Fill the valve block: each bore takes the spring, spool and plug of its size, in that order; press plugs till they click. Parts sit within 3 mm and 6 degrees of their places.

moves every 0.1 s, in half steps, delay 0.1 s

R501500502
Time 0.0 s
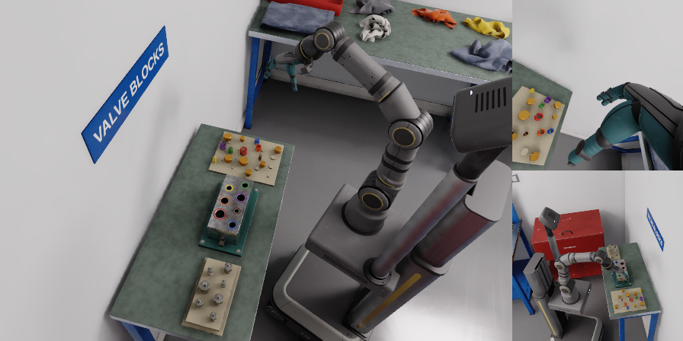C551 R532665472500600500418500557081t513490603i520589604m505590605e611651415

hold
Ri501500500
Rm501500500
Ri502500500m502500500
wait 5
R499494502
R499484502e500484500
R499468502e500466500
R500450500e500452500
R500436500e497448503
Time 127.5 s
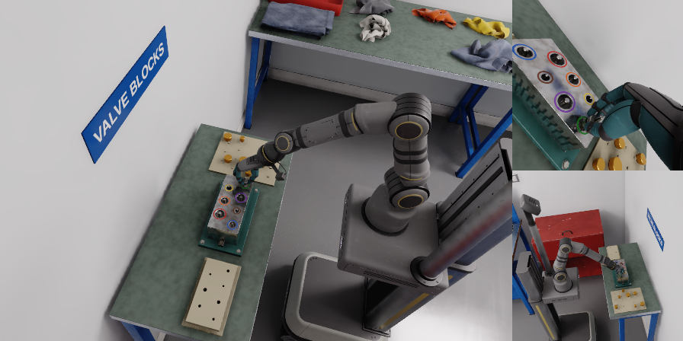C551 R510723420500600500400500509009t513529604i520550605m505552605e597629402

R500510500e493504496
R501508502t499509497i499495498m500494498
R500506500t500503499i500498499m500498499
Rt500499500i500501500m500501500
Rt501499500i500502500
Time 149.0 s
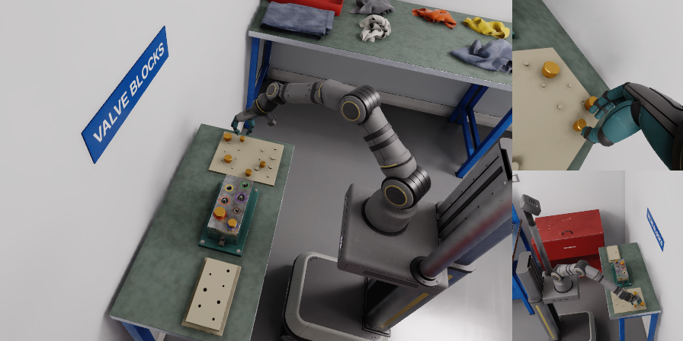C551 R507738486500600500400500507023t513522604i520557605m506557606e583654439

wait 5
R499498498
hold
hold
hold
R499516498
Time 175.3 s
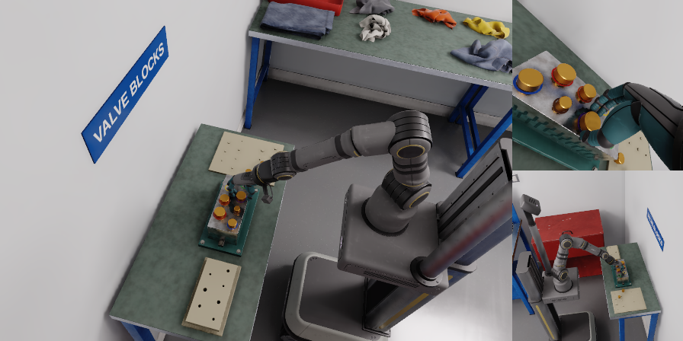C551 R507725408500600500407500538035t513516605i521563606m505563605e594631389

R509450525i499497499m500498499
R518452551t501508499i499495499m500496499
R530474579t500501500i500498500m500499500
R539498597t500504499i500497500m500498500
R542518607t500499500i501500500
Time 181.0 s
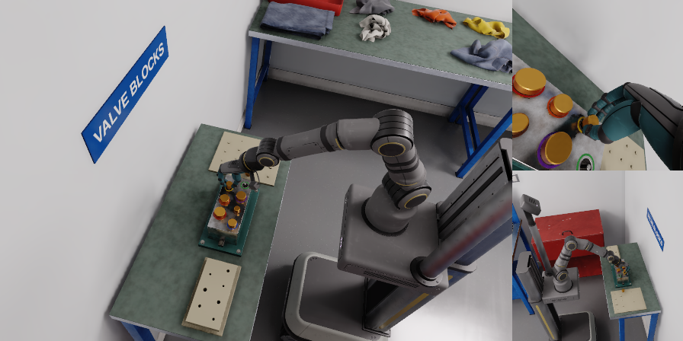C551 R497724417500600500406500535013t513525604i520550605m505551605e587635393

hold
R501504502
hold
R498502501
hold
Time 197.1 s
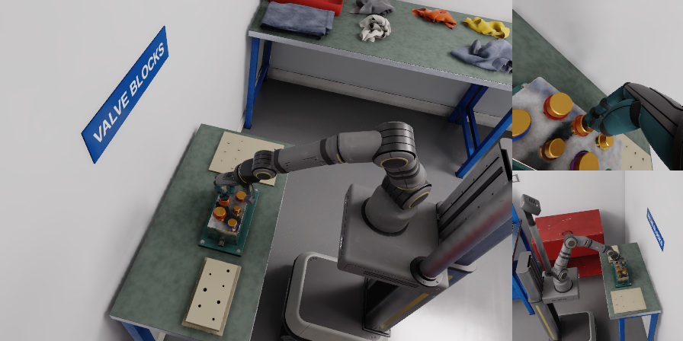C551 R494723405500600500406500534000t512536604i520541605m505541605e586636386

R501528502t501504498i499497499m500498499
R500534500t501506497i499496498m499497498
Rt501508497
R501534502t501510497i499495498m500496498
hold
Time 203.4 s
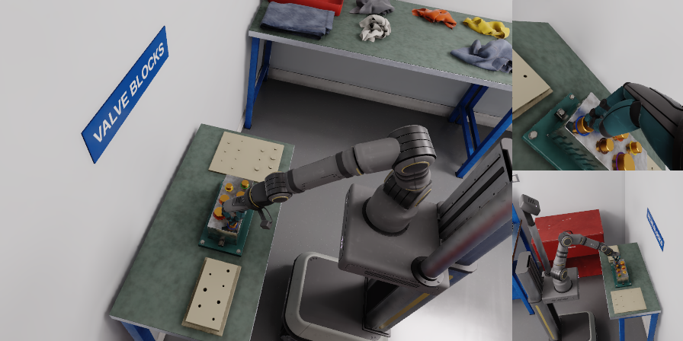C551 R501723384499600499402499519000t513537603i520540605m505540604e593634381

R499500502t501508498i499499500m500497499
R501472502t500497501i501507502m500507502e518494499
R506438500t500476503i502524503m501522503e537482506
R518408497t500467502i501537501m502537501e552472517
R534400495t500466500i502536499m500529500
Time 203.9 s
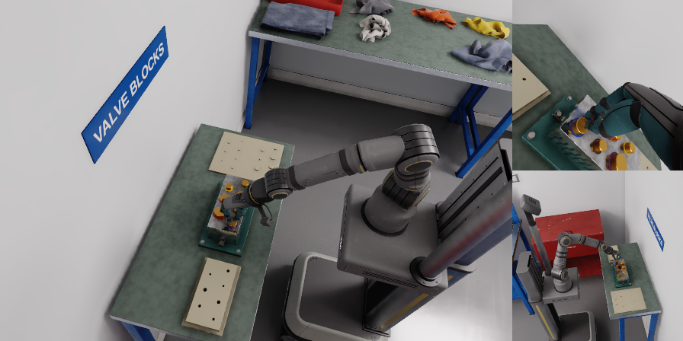C551 R502717384500600500402500519013t513526605i521551608m506552607e596633381

R547406491i499522497m499521498
R555424489i498511497
R555444489i498505497m499505499
R545464492i499503499
R534478495t500499500m500501500
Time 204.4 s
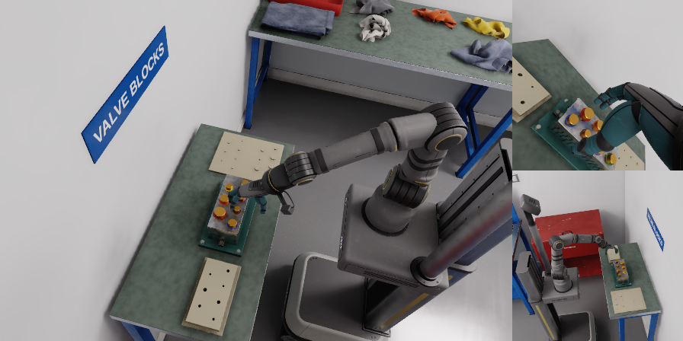C551 R512700381499600500402500519069t513499605i520580605m505580605e610626392

R520488499
R510494499
hold
hold
hold
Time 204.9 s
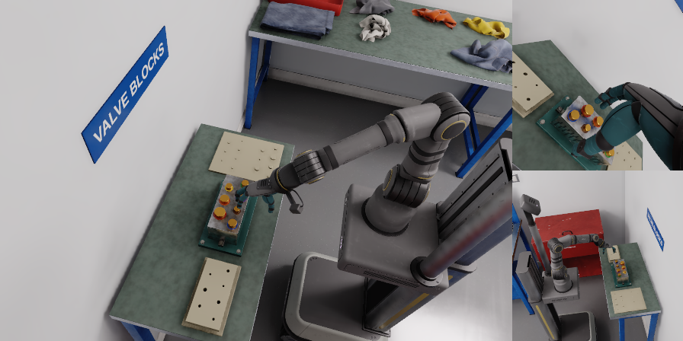C551 R516698380500600500402500519070t513498605i520581606m505581605e613625399

hold
hold
hold
hold
hold
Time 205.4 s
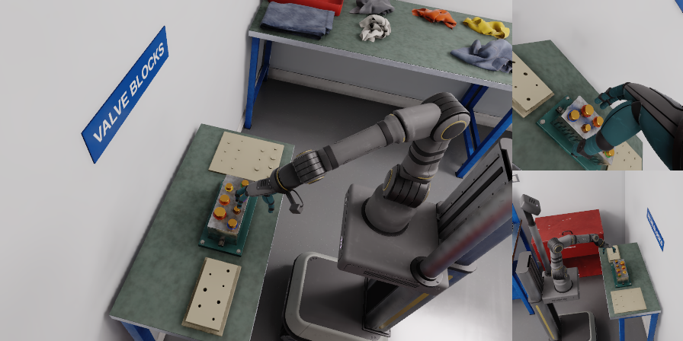C551 R516698380500600500402500519070t513498605i520581606m505581605e613625399

hold
hold
hold
hold
hold
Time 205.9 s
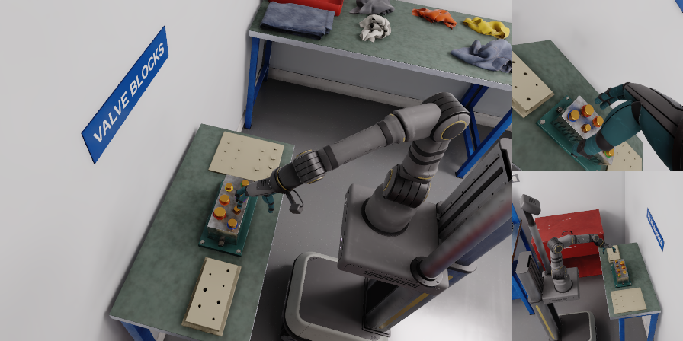C551 R516698380500600500402500519070t513498605i520581606m505581605e613625399

done
